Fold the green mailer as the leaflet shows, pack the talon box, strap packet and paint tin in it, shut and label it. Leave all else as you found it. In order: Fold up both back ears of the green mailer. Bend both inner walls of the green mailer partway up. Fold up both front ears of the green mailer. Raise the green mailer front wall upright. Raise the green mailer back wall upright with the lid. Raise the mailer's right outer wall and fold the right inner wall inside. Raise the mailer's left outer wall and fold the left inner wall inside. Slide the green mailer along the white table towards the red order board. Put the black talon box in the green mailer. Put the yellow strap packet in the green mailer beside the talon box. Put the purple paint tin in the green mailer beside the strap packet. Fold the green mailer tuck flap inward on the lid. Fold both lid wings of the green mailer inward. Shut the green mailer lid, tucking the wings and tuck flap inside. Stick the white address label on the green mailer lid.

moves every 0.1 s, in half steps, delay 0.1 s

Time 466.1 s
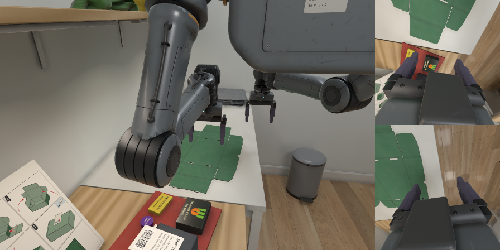C525 R578604485500600500598500481094e607546399 L515592419500600500598500480094e484551336

hold
B501499502
B502497507
B505493514
B508489522
B510486530
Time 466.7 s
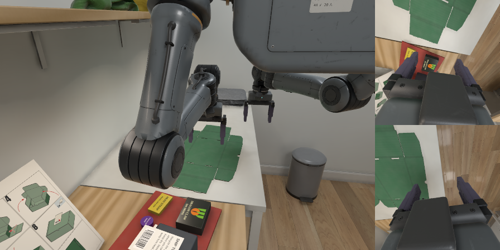C525 R576604487500600500599500485094e608546403 L515592419500600500599500484094e487551334

B513483536
B515480542
B518477548
B520474555
B522472560
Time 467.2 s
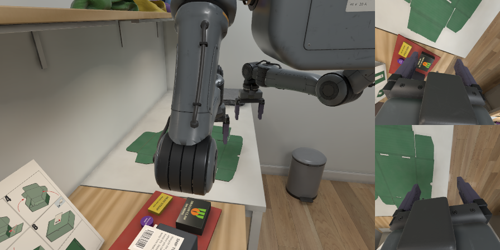C525 R566604495500600500600500502094e612546417 L517592417500600500600500501094e505551329

B523470564
B525468568
B527467573
B528465576
B529464578
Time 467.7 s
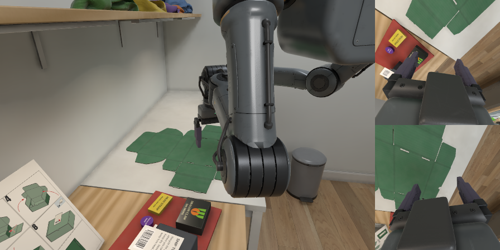C525 R549604503500600500597500526094e612546435 L521592416500600500597500525094e526551327

B530463580
B531463582
B531462583
B531462583
B531462582
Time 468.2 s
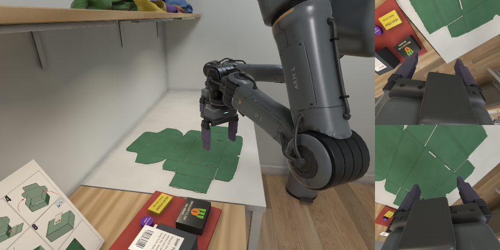C525 R524604506500600500582500557094e605546467 L526592415500600500583500556094e565551334

B530463580
B529464579
B528465576
B527466573
B526468569
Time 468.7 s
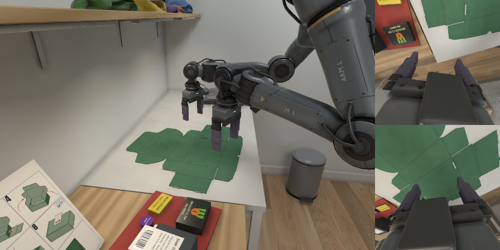C525 R501604502500600500562500579094e591546488 L531592416500600500562500578094e591551350

B524470565
B522472560
B520474555
B518477550
B515480544
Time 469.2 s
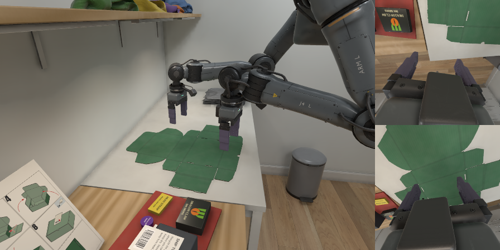C525 R486604495500600500543500590094e576546502 L534592418500600500543500590094e608551367

B513483537
B511486529
B508489523
B505492516
B503496509
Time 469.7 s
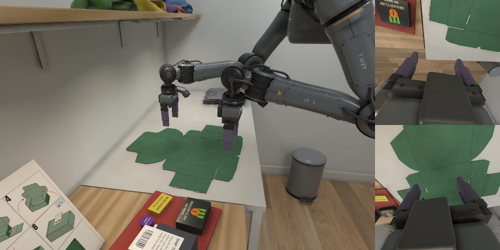C525 R479604491500600500533500594094e569546506 L535592418500600500534500594094e613551375

hold
hold
hold
hold
hold
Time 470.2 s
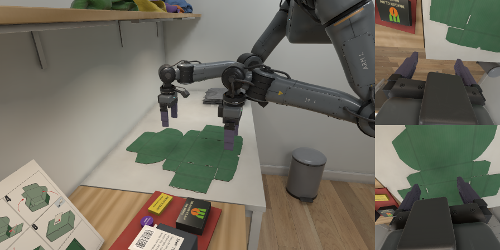C525 R479604490500600500532500595094e568546506 L536592418500600500533500594094e614551376

R521514539503500499460 L461522514497500501460
R543528578506500499460 L423544525494500501460
R552534598507500497460 L406550534493500503460
R554532592507500497500 L408550530493500503500
R553532589507500497500 L408550528493500503464
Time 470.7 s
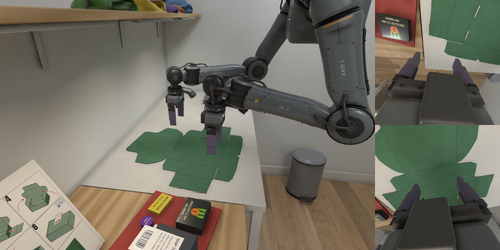C525 R488610506501600504532496595094e576552513 L520601424499600495533505594077e600558380

R552532591507500497461 L409550529495500504500
R551532593507500497500 L408548530495500504500
R552532591508500498500 L411548530493500503500
R550532590508500498500 L408550530493498503500
R552532591507500497500 L408550530495498504500
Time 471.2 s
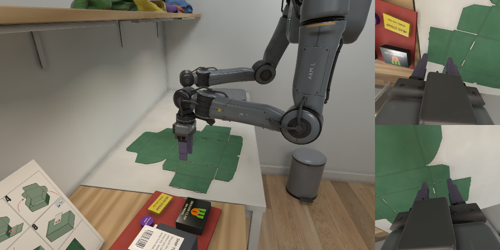C525 R504620534504599511532488594049e592558525 L492616432497599489532512594048e571562391

R550532590506500499500 L410548531495500504500
R548530586506500499500 L417546528494500501500
R529518553 L449528518496500502500
R508504517 L482508506
hold
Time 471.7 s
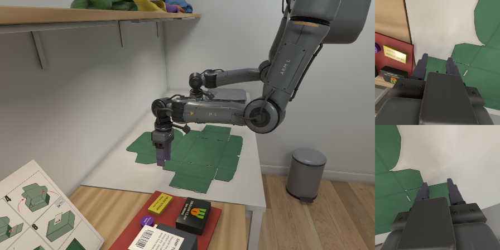C525 R513625551505599514531485594049e599559531 L475625438495599485531516594048e554560399

hold
R500524500 L500524500
R501550498 L499550497
R502560497 L500560496
R499554497 L500554500500502500500
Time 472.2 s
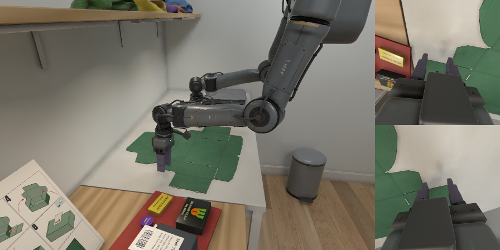C525 R513634550505599515532485594049e598559531 L475634437495599485531516594048e554559401

R498544496 L501544503
R499532494 L501532506
R498518492 L502518508
R496508491 L502508508
R495508485 L505508515
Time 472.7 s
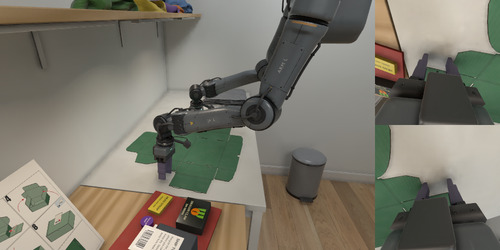C525 R513641549505599514531485594047e596558531 L475640438495599485532516593047e552559403

R495504481 L506504518
R495492481 L506492520
R498476487 L506476513
R495460485500500500500 L505462515
R494458480 L506458520503500499500
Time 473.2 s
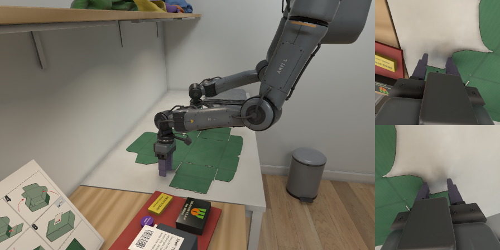C525 R512636547505599516532484593047e596559531 L476636440495599484532517593047e553559402

R491460473 L509460527
R492466474 L510466525
R498482492 L503482507
R506504513 L496502483
R509544527 L492544471
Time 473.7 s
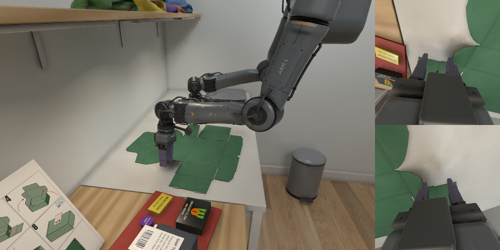C525 R512630545505599515532484594049e597559530 L476630442495599485532516593048e554559402

R509574527 L491574473
R504556509 L498556492
R496518491 L504518509
R493484484 L504484517
R494464482 L507464519
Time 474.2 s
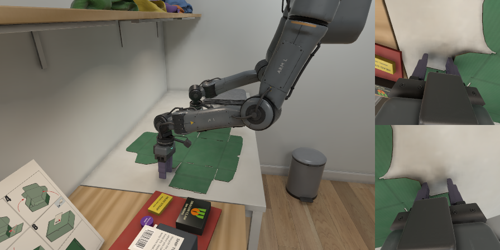C525 R512639547505599515532484593048e596559531 L476639440495599485532516593047e553559403

R490454470 L512452531
R487452457 L514452542
R482458442 L520460555
R480470434 L523470566
R478490430497500501500 L525490570503500499500
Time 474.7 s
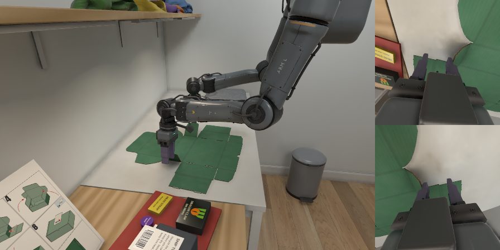C525 R509628538505599515532484594048e596559529 L479628449495599485532516593048e554559404

R479504435496500502500 L524504564506498499500
R480518441493500503500 L523518559506500499500
R484530450 L518530551506500499500
R488538462494500501500 L514540539506500499500
R492542471 L509542527
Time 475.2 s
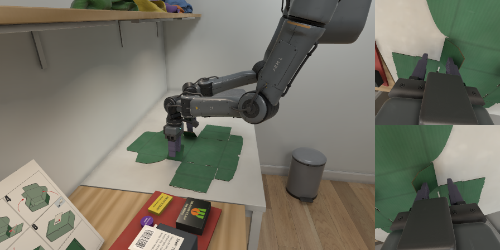C525 R503633521503599510532489594049e589558521 L485633466496599490532511594048e553558414

R494540482497500501500 L507540516
R496532491 L503532507
R499518497 L501518503
hold
L502510501500500500500
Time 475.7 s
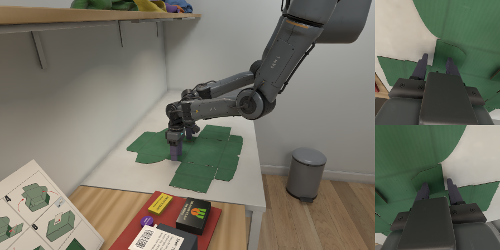C525 R502639519503600509532491594048e587557520 L485639468497600491532510594048e552557417

hold
hold
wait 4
R502506501 L501504498
R505480508 L498480492
R507454519504500500500 L494454480
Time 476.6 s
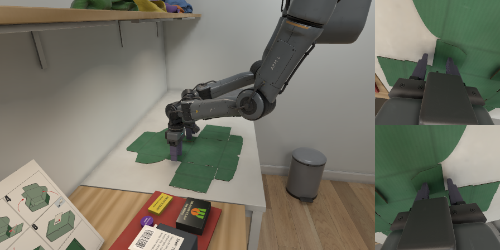C525 R503637519503600508532491594049e588558520 L485638468497600491532509594048e553558416

R512452538506500499500 L486450461494500501500
R518466551507500497500 L482464449493500503500
R521472558507500497500 L481472444493500503500
R519476554507500497500 L483476445493500503500
R511486532 L488486467
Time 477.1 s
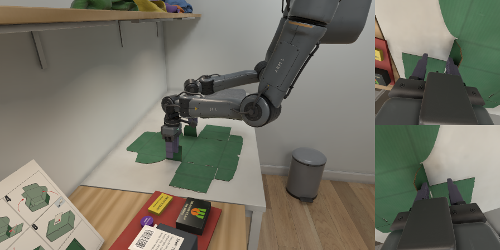C525 R507627532505599514531485594049e594559526 L481627455495599486532515593048e554559406

hold
R502500501
hold
L500500500
hold
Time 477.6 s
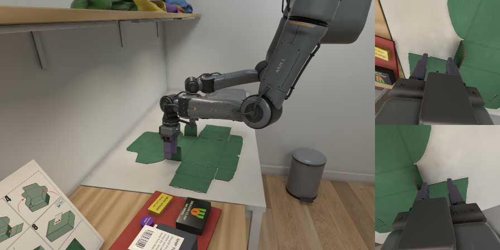C525 R508627534505599514531485594049e594559527 L480627454494599486532515593048e553559406

R507502507 L504502490498500499468
R541506532 L516506456
R576510556 L528512421
R592514564 L538516404
R588514566502500501500 L534514406
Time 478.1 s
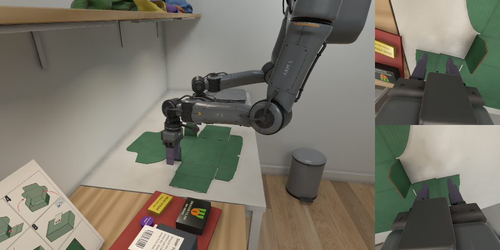C525 R521629544505599514531485594049e608561529 L486629439495599485532516593042e562561396

R585512569 L530512406
R587512568 L531514404
R587512565 L533514405
R578516560 L528518416
R546532536 L516534451
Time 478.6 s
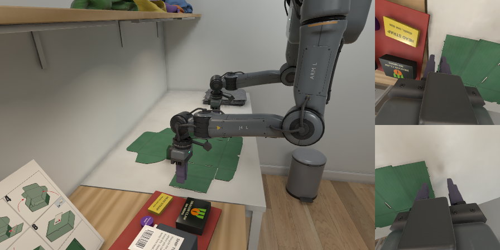C525 R545632562504599515531485594049e627562528 L494633414495599485532515593016e578562385

R513546510 L504546486
R496544500 L498542503
R497532498 L500530507
R498518492 L505518508
R497508489 L504508509
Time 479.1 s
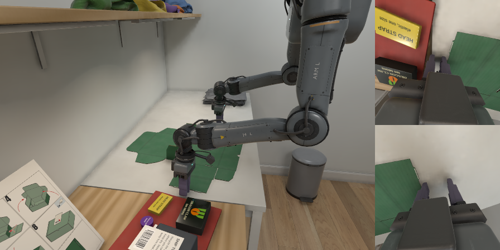C525 R546641563505599515531484594048e626561529 L495641412495599485532516593015e577562386

R496508483 L506508513
R494504480 L507504519
R494490480 L507490519
R497472486 L506472513
R494456482 L506454518
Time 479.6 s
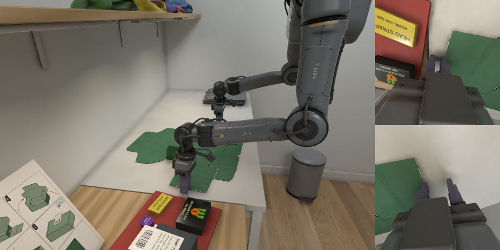C525 R545638561505599516532484593047e627561529 L496638414495599484532517593015e578562385

R491450473 L508450526
R489454465 L512454533503500499500
R489464468497500501500 L512462531
R496480488 L504480512
R504500509 L497500489
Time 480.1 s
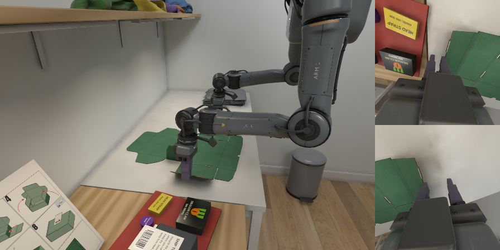C525 R544627556505599516532484593048e629561528 L497628419495599484532517593016e578561383

R506528520 L493526477
R508550521 L493550477
R506558520 L492560479
R506554518 L494554482
R500534504 L499534497
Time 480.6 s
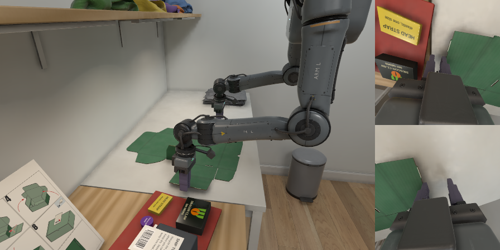C525 R546639562505599515532484594049e627561529 L495640413495599485532516593016e578562386

R497510489 L504510512
R494482482 L504482517
R494462480 L506462518
R488448467 L512448533
R484446453 L518444547
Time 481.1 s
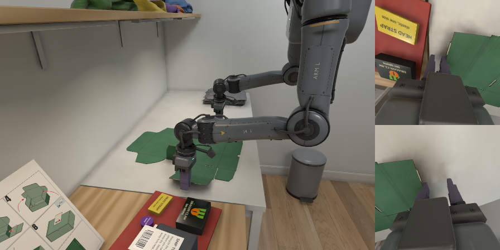C525 R545635559505599515532484593047e627561528 L496635416495599485532516593015e578562385

R479454435 L522454563
R475468423497500501500 L527470575503500499500
R473492418494500501500 L529490579506500499500
R479506431494500501500 L525502567506498499500
R489506458 L517504541
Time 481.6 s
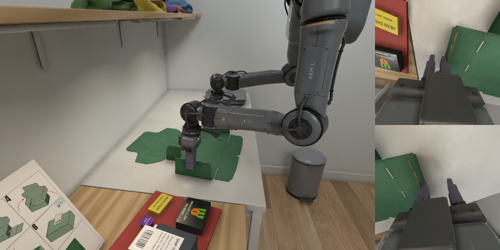C525 R538626540504599513532487594048e626562526 L502627435496599487532514594016e576562387

R498498492 L505500508
R515484540503500499500 L486486458497500501500
R527470571506500499500 L477470427494500501500
R531462549 L495462440
R527464517 L513464471
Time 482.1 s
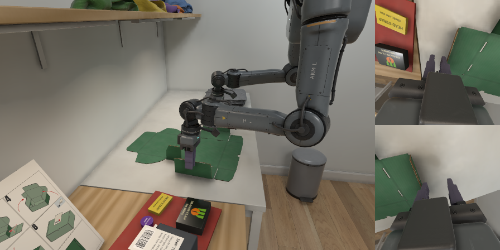C525 R542621549505599515532485594049e629561527 L501621426495599485532516594016e578561383

R518478502 L514480490
L502492497
hold
hold
R540500473 L545500488500500500532
